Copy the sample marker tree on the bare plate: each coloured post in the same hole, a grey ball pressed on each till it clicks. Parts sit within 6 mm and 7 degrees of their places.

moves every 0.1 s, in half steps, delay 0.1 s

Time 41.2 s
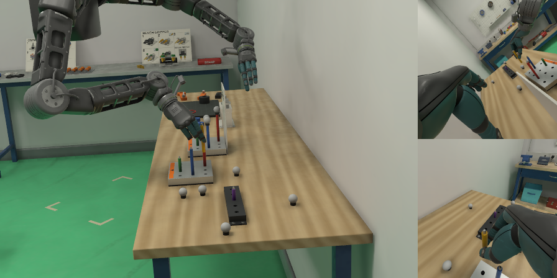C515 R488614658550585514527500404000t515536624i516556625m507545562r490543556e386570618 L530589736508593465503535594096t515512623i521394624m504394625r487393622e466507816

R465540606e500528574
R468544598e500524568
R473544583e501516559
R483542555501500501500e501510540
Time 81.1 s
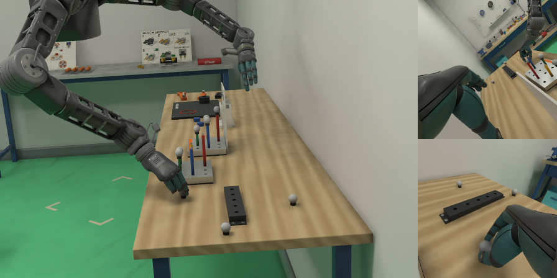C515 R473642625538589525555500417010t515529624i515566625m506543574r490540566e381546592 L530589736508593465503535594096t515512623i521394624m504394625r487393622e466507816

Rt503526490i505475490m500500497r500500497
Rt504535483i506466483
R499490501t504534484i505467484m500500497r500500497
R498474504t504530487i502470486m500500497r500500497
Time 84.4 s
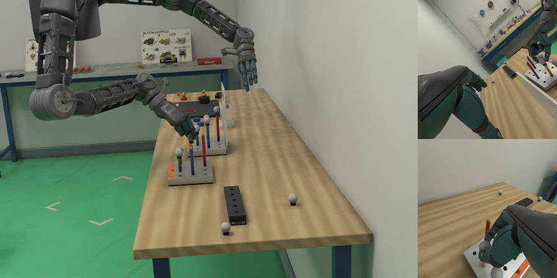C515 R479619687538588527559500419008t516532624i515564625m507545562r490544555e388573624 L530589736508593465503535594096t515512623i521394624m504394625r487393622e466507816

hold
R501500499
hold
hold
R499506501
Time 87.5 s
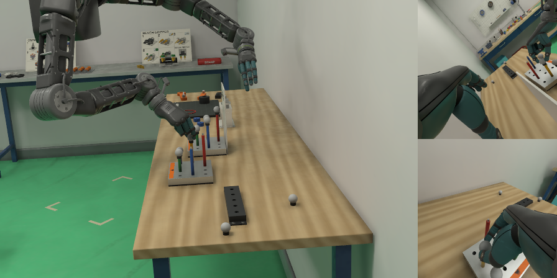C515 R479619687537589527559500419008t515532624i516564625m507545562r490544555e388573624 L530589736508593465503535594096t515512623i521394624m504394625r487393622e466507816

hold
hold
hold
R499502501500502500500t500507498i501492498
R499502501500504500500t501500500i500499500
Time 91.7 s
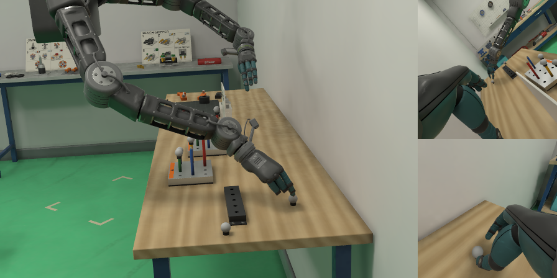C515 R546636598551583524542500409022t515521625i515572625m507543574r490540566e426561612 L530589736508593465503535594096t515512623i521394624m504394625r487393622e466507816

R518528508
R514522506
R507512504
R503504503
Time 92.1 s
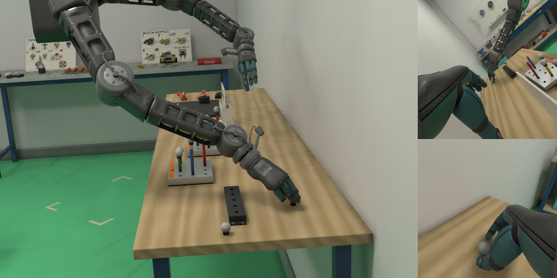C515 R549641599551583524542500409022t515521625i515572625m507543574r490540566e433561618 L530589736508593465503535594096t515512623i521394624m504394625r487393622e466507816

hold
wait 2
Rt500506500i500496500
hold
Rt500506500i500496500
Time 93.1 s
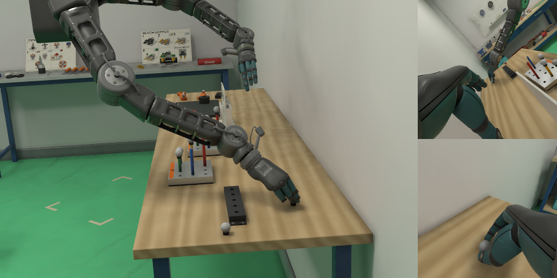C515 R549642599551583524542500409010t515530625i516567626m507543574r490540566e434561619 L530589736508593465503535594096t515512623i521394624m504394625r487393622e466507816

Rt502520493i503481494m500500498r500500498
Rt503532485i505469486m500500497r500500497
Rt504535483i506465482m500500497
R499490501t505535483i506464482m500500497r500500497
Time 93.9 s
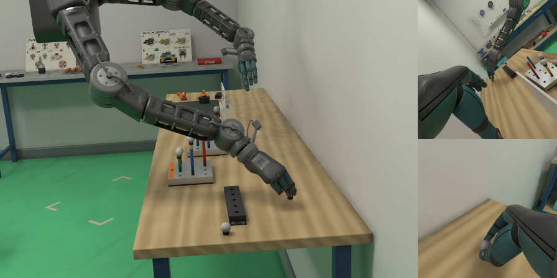C515 R546636602551582525544500410006t514533624i517565625m507543568r490540560e429561615 L530589736508593465503535594096t515512623i521394624m504394625r487393622e466507816

R416458568500488500500t504521492i502478491m500500497r500501497e408496452
R414460569500486500500t504525490i502474489m500500497e415488456
R414460569500486500500t504529488i503471487m500501498r500501498e422482458
R414462569500486500500t505532486i506468486m500501498r500501499
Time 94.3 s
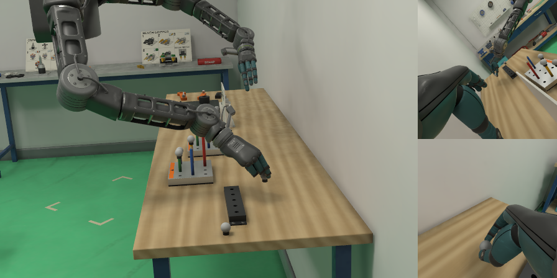C515 R530627615549583528551500414007t515532624i515565625m507543564r490541557e411560605 L530589736508593465503535594096t515512623i521394624m504394625r487393622e466507816

R415462571501484499500t505535483i507466483m500501499r500501499
R415462571503484500500m500501499r500502499
R416462568501484501500t506535483i505466483e446470471
R416462568500484500500e451468471
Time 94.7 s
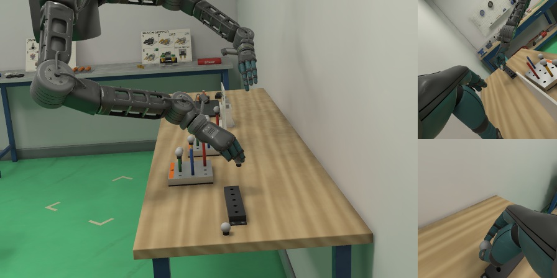C515 R513620630546582534559500419007t515533624i515564625m507545563r490543556e397556598 L530589736508593465503535594096t515512623i521394624m504394625r487393622e466507816

R414464569500484500500e453468476
R415464571501486499500e455472481
R415462571501486501500
R420468567501488501500
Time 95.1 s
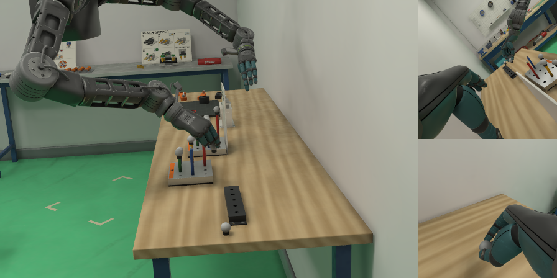C515 R495613644542582538567500426007t515533624i516564625m507545562r490543555e387550593 L530589736508593465503535594096t515512623i521394624m504394625r487393622e466507816

R426476561500490500500
R442492549500494500500
R462510533500496500500t505528488i505472488
R482518516t504520493i503479493m500500499r500500499
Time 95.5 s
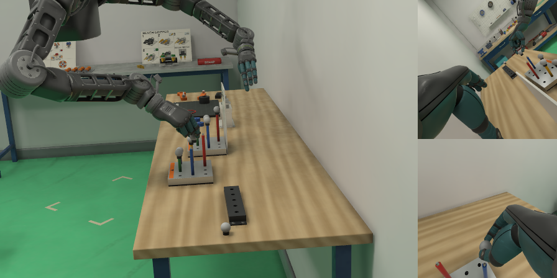C515 R482609655539583540571500430007t515533624i515564625m507545562r490543555e379548593 L530589736508593465503535594096t515512623i521394624m504394625r487393622e466507816

Rt503516495i502484495
Ri503484495
Rm500500501r500500501
hold
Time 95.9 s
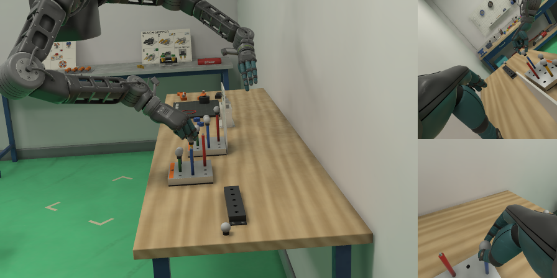C515 R480611657539583540572500430008t516532624i515565625m507545562r490543555e378549595 L530589736508593465503535594096t515512623i521394624m504394625r487393622e466507816

hold
R497504500
R496510501
R496512501
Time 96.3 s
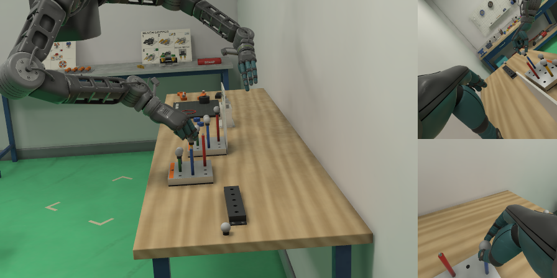C515 R480611657539583540572500430008t516532624i516565625m507545563r490544556e378549595 L530589736508593465503535594096t515512623i521394624m504394625r487393622e466507816

R499510501e504500499
R500510500e506500497
R501510499e503502500
hold
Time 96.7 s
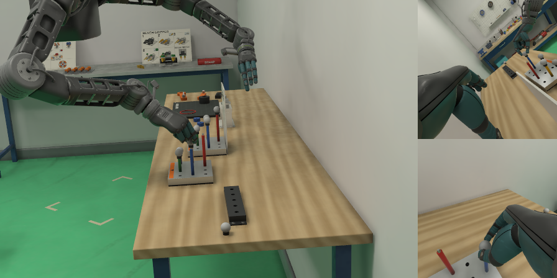C515 R480614657539583540572500430008t516532624i516565625m507545563r490544556e378549595 L530589736508593465503535594096t515512623i521394624m504394625r487393622e466507816

hold
hold
R499506501
R497512500t501516495i502483494
R496514501
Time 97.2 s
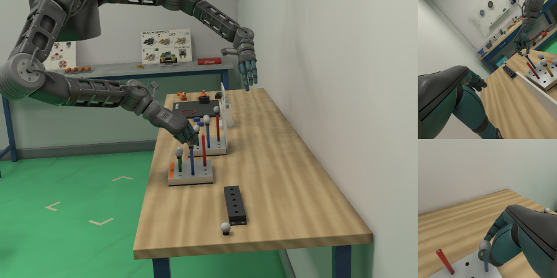C515 R480614657539583540572500430008t516532624i516565625m507545563r490544556e378550596 L530589736508593465503535594096t515512623i521394624m504394625r487393622e466507816

R493516498t501520493i503479493
R492518500t501524491i504476491
R492520500t500528489i504473489
R493520501t500531487i505470487
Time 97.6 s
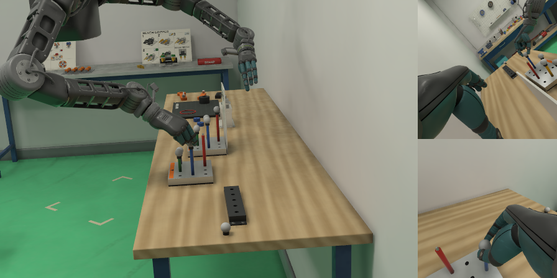C515 R479615656540582541572499431008t518532624i516564625m507545563r490544556e377550596 L530589736508593465503535594096t515512623i521394624m504394625r487393622e466507816

Rt500534484i502466483
R499504501t505534484i497466482
R506486500t510529486i503471485
R507480499t512530485i505472485
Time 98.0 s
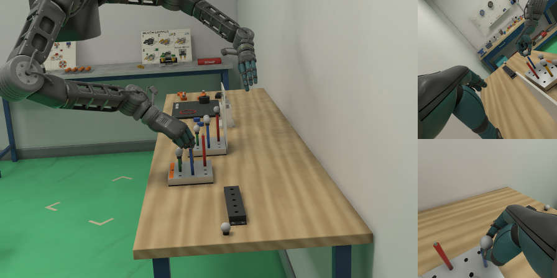C515 R479618657539583541572500430000t510537623i517559624m507545563r490544556e376551597 L530589736508593465503535594096t515512623i521394624m504394625r487393622e466507816

R507478502
R504482502500498500500
R501486501
R500490500
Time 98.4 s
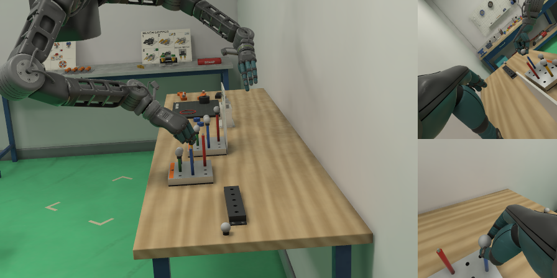C515 R480614657539583541572500431001t517536623i516559624m507545563r490544556e378550596 L530589736508593465503535594096t515512623i521394624m504394625r487393622e466507816

hold
Rt501531484
hold
hold
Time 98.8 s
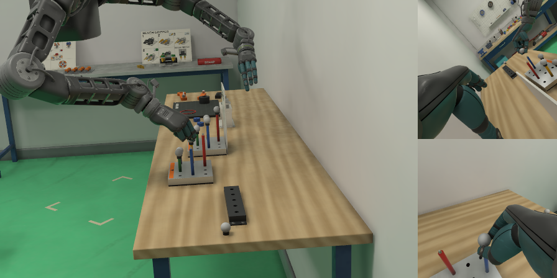C515 R480612657539583541572500431000t520537623i516559624m507545563r490544556e378549595 L530589736508593465503535594096t515512623i521394624m504394625r487393622e466507816

R497508500490500495500
R496516501482500492500
R493520504478500491500e491524525
R497516503478500491500t501530484e495522524
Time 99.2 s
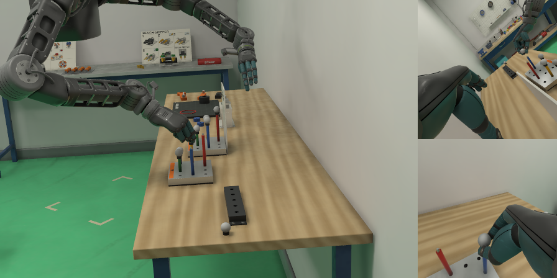C515 R479614657541584536572494431001t519537623i516559624m507545563r490544556e376551597 L530589736508593465503535594096t515512623i521394624m504394625r487393622e466507816

R499510501486500494500
hold
R499502499t501530485
hold
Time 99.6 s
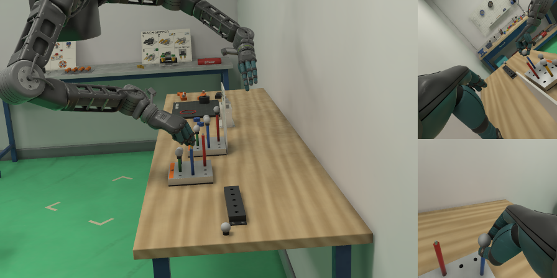C515 R479616657545585527572484432001t518536623i516559624m507545563r490544556e376554600 L530589736508593465503535594096t515512623i521394624m504394625r487393622e466507816

hold
hold
R503502500
R503506500
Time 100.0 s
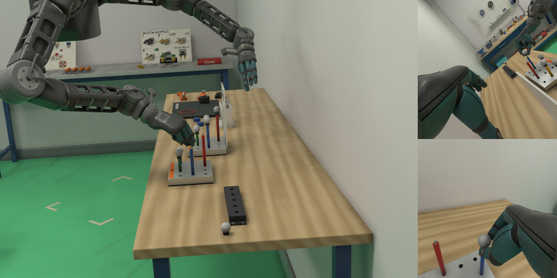C515 R479616657544585527572484432001t517536623i516559624m507545563r490544556e376554600 L530589736508593465503535594096t515512623i521394624m504394625r487393622e466507816

R503508500
R500508500
R500510500
R500510500
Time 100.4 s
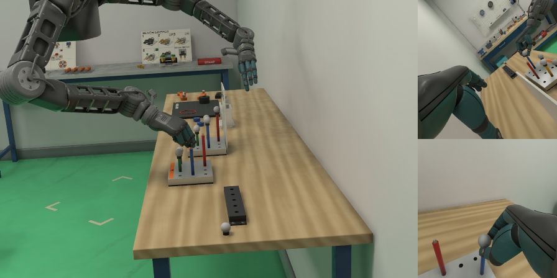C515 R479618657544585528572484432001t517536623i516559624m507545563r490544556e376555601 L530589736508593465503535594096t515512623i521394624m504394625r487393622e466507816

Rt502530485
R500502500
hold
hold
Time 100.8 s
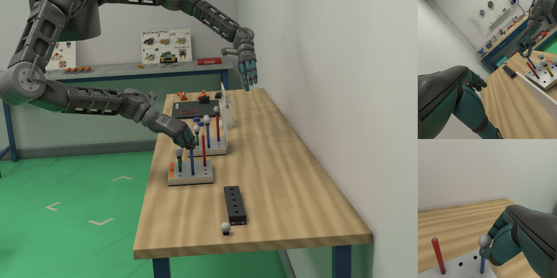C515 R479619657545585527572484432001t516537623i516559624m507545563r490544556e376555601 L530589736508593465503535594096t515512623i521394624m504394625r487393622e466507816

Rt502527488i505474487
Rt501513495i502487495
Rt500499500i500501500
Rt501498500i500503500
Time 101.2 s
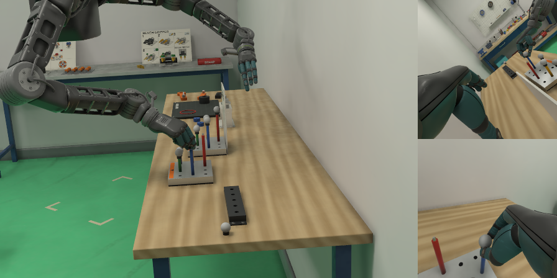C515 R479619657545585528572484432001t515536623i516559624m507545563r490544556e376555601 L530589736508593465503535594096t515512623i521394624m504394625r487393622e466507816

Rt501496500i500504500
Rt500487501i499511501m500500502r500498503
Rt499486501i499512501m500498507r500499505
Rt499490501i499507501m500498508r500499505
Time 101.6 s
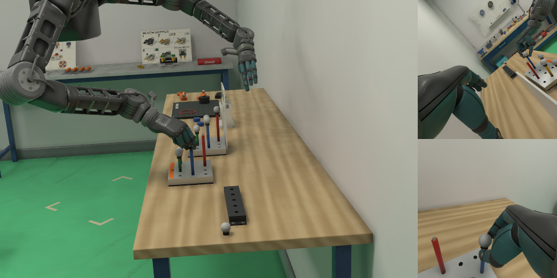C515 R479619657544585527572484432010t516531623i516565624m507545563r490543556e376555601 L530589736508593465503535594096t515512623i521394624m504394625r487393622e466507816

Rt500497500m499499507r500499506
Rm499500505
Rm500500502r500499504
Rm500500502
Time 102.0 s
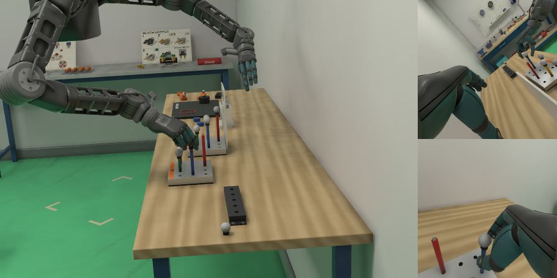C515 R479619657544585527572484432022t515521624i515573625m506543572r490541564e376555601 L530589736508593465503535594096t515512623i521394624m504394625r487393622e466507816

hold
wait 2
R501494499504500504500
R504484499510500510500
R507476499514500515500
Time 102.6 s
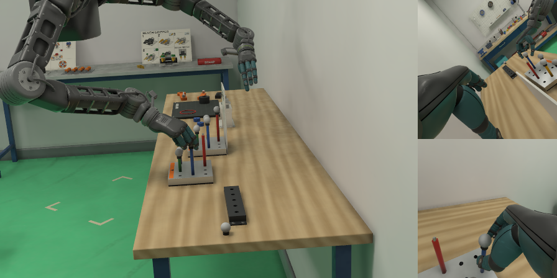C515 R479618657543586529572487432021t515522624i515573625m506543574r490541566e376555601 L530589736508593465503535594096t515512623i521394624m504394625r487393622e466507816

R506476500515500516500
R503484500511500515500
hold
R500498500
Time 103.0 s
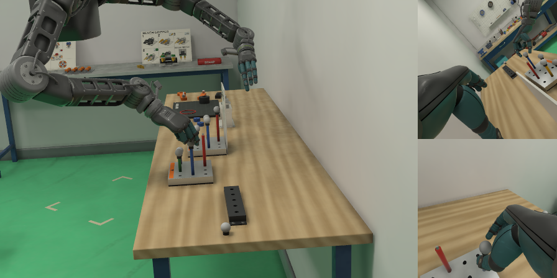C515 R480614657534587536573500431021t515522624i515573625m506543574r490541566e379552597 L530589736508593465503535594096t515512623i521394624m504394625r487393622e466507816

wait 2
Rt500504500i500496500
hold
Ri500495500
Rt500503500i500495500
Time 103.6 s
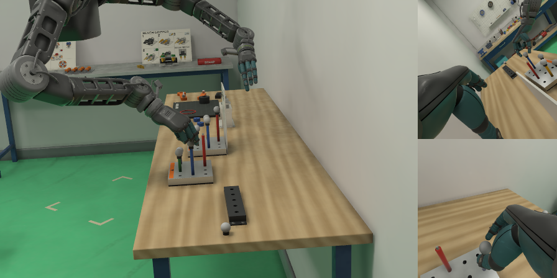C515 R480614657534587536573500431017t515524624i515570625m506543574r490541566e380552596 L530589736508593465503535594096t515512623i521394624m504394625r487393622e466507816

R500498500t500503500i500495500
Ri500495500
Rt500503500i501495500
Rt500503500i501495500
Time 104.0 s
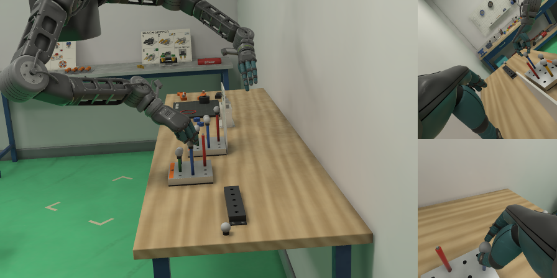C515 R480614657534587536573500431012t515527624i515565625m506543574r490541566e380551596 L530589736508593465503535594096t515512623i521394624m504394625r487393622e466507816

Rt500501500i500497499
Rt501515496i502485495m500501498r500500499
Rt502526490i504475489m500500497r500500497
Rt504533486i506470485m500500497
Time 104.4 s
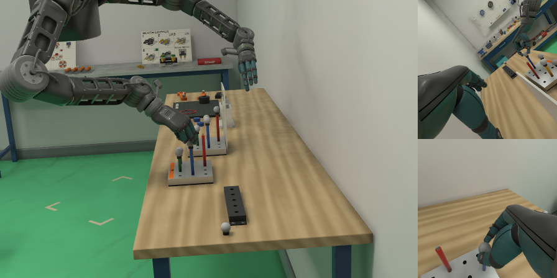C515 R480614657534587536573500431010t515528624i516562625m506543573r490541565e380551596 L530589736508593465503535594096t515512623i521394624m504394625r487393622e466507816

Ri506470485m500500497r500500497
Rt504533486i506468484m500500497r500500497
Rm500500497
Rt504534485i506467483m500500497r500500497
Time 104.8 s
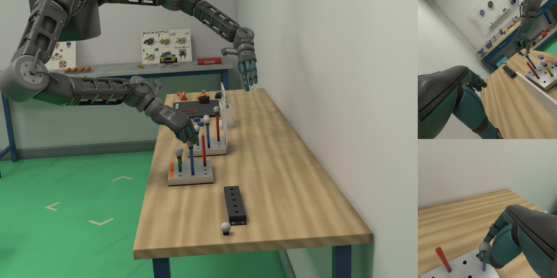C515 R480614657534587536573500431007t515531624i516561625m506544569r490541562e380551596 L530589736508593465503535594096t515512623i521394624m504394625r487393622e466507816

Rt505534484i506467483m500500497
Rm500500497r500501497
Rm500500497
Rr500501498
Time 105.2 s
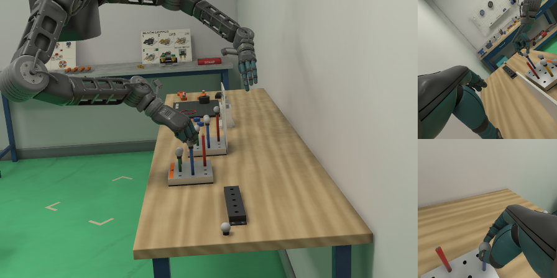C515 R480614657534587536573500431007t515531624i516561625m506544566r490541558e380551596 L530589736508593465503535594096t515512623i521394624m504394625r487393622e466507816

hold
Rm500501499r500501499
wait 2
R499506501
R497510500
R496514501
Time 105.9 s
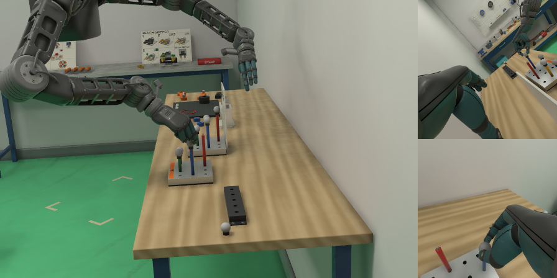C515 R480614657535587536573500431007t515531624i516561625m506545563r490543556e380551596 L530589736508593465503535594096t515512623i521394624m504394625r487393622e466507816

R493518498
R492522500
R489524500
R490524501
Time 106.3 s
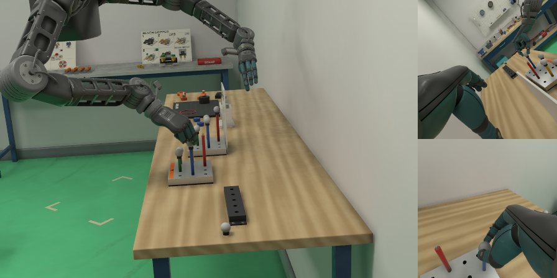C515 R480615657535586537573499431007t517531624i516561625m506545563r490543556e379551597 L530589736508593465503535594096t515512623i521394624m504394625r487393622e466507816

hold
R493518501e506504500
R496510501e509502497
R500502503e509500497
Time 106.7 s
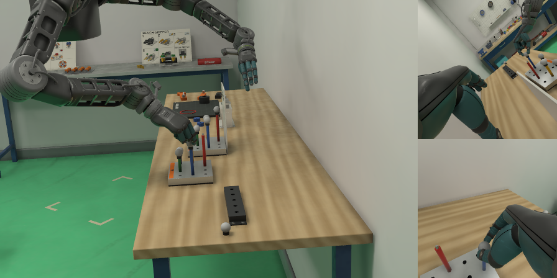C515 R480615657535586536573499431007t518531624i516561625m506545563r490543556e379551596 L530589736508593465504535594096t515512623i521394624m504394625r487393622e466507816

R503496503
R503490503
R501486501
R500488500
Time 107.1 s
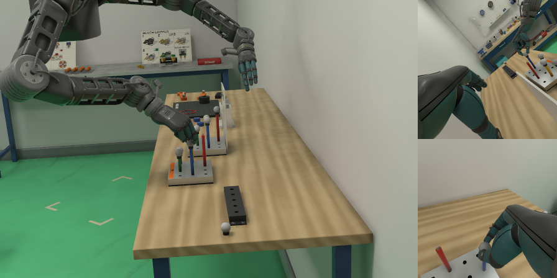C515 R480613657534587536573500431007t516531624i515561625m506545563r490543556e380551596 L530589736508593465503535594096t515512623i521394624m504394625r487393622e466507816

R500494500
hold
hold
hold
R500506500
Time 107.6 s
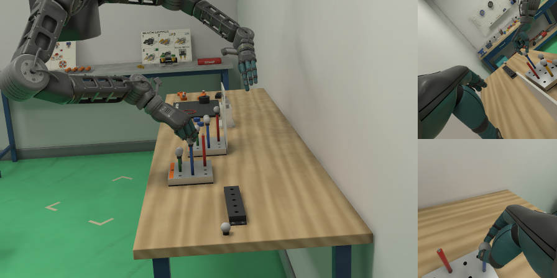C515 R480612657534587536573500431007t516531624i515561625m506545563r490543556e380551596 L530589736508593465503535594096t515512623i521394624m504394625r487393622e466507816

R500510497
R500512497
R499510499
hold
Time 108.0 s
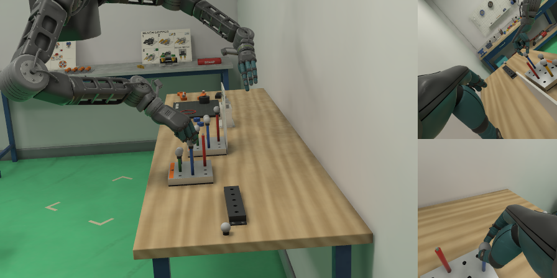C515 R480614656534587536573500431007t516531624i515561625m506545563r490543556e380551596 L530589736508593465503535594096t515512623i521394624m504394625r487393622e466507816

hold
hold
R500502500500502500500t504526489i505474488
R500502500500506500500t501509497i501491497
R499502501500506500500t500499500i500501500
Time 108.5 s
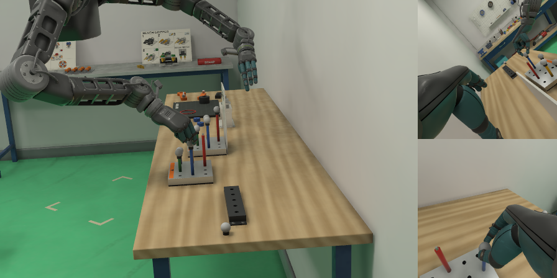C515 R480614656535587536572500431007t516531624i515561625m506545563r490543556e380551596 L530589736508593465503535594096t515512623i521394624m504394625r487393622e466507816

R499500501500506500500t500497500i500503500
R500500500500506500500t500496500i500505500
R500498500500506500500t499491500i500510500m500500502r500498504
R497482497m500499507r500499505
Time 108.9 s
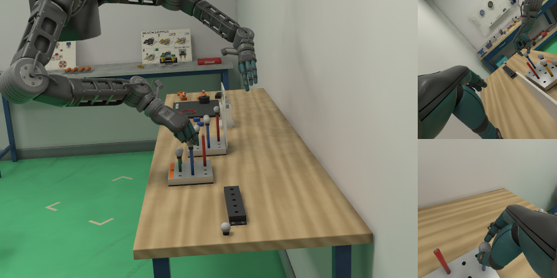C515 R480614657536587534569500428014t516527624i515566625m506545563r490543556e379553598 L530589736508593465503535594096t515512623i521394624m504394625r487393622e466507816

R496466487500502500500t499495500i500505500m500498508r500499505
R499468455500504500500t500499500m500499507r500499506e501458463
R504480422500508500500m500500505r500499505e500444453
R511500400501512499500e499440455
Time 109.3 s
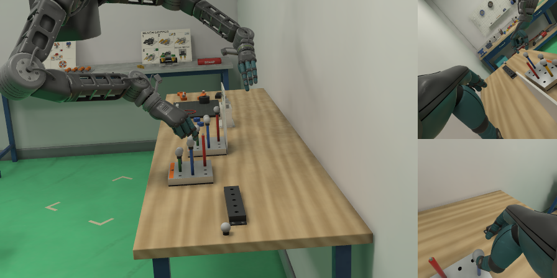C515 R479609651537587533567500426023t515520624i515573625m506543572r490541563e378550595 L530589736508593465503535594096t515512623i521394624m504394625r487393622e466507816

R514514394501514499500e497448465
R516524392500516497500e497460476
R516524392499518499500e495470483
R516526392500520500500e498478489
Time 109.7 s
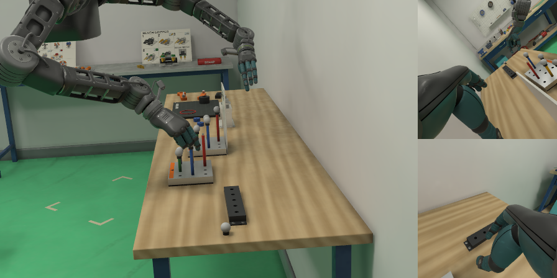C515 R483612630541586530559500420022t515521624i515573625m506543574r490540566e378539587 L530589736508593465503535594096t515512623i521394624m504394625r487393622e466507816

R516526392500520500500e497484491
R516526392500520497500e500490494
R515526393500520497500
R515526393499520499500
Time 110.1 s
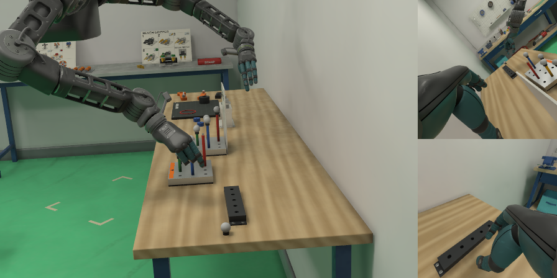C515 R486617608546585525548500412022t515521624i515573625m506543574r490540566e377535585 L530589736508593465503535594096t515512623i521394624m504394625r487393622e466507816

R515526393500520500500e508504500
R516526392500518500500e514504498
R516526392500518497500e518506499
R515526393500518497500
